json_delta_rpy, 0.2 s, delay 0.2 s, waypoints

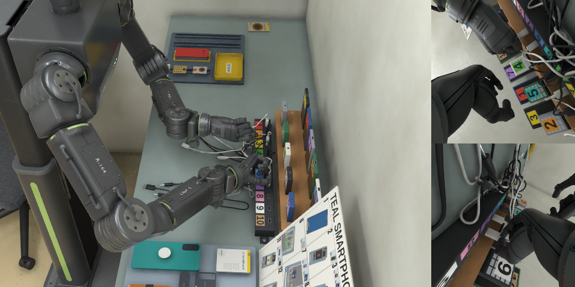R 551 -63 65, 94 6 -34, -6 100 1, 0, tips 15 32 90, 16 43 91, 5 37 61, -9 34 54, -18 33 49. L 484 45 139, 79 60 -14, -61 77 -18, 13, tips 14 -22 90, 14 -57 91, 5 -36 62, -8 -34 56, -18 -33 50. Base. Camera 492 -991 1109, -7 70 -71, 99 11 0

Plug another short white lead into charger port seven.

{"right": {"position": {"x": -0.9, "y": -2.9, "z": -5.6}, "rotation": {"roll": 0.0, "pitch": 0.0, "yaw": -0.4}, "thumb": {"thumb_x": 3.8, "thumb_y": 24.7, "thumb_z": -17.9}, "index": {"index_x": 5.0, "index_y": -22.0, "index_z": -19.1}, "middle": {"middle_x": 0.0, "middle_y": 0.1, "middle_z": -4.4}, "ring": {"ring_x": 0.1, "ring_y": -0.1, "ring_z": -3.3}, "little": {"little_x": 1.0, "little_y": 0.0, "little_z": -2.0}}, "left": {"position": {"x": 0.4, "y": 0.2, "z": 0.3}, "rotation": {"roll": -0.1, "pitch": 0.4, "yaw": 0.0}, "grip": 0.17, "thumb": {"thumb_x": -0.6, "thumb_y": 0.5, "thumb_z": 0.3}, "index": {"index_x": 0.1, "index_y": -0.8, "index_z": 0.3}, "middle": {"middle_x": 0.0, "middle_y": -0.7, "middle_z": -0.1}, "ring": {"ring_x": 0.0, "ring_y": -0.1, "ring_z": 0.3}, "little": {"little_x": 0.8, "little_y": -0.1, "little_z": 0.0}}, "base": {"forward": 0.2, "left": 0.5, "turn_left": 0.0}}
